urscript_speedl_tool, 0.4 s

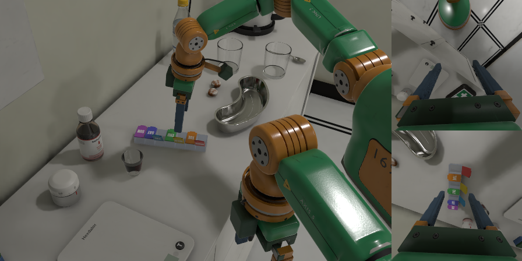R -17 593 721, -8 99 12, -17 11 -98, 60. L 97 502 293, 0 100 0, 32 0 -95, 80. Camera 699, 2 66 75, 100 -3 0

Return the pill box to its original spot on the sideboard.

speedl(in_tool([0.087, 0.031, -0.066, 0.01, 0.00, 0.00]), a=5) # right
rq_move(0) # right
speedl(in_tool([0.001, 0.001, 0.000, 0.00, 0.00, 0.00]), a=5) # left
rq_move(0) # left
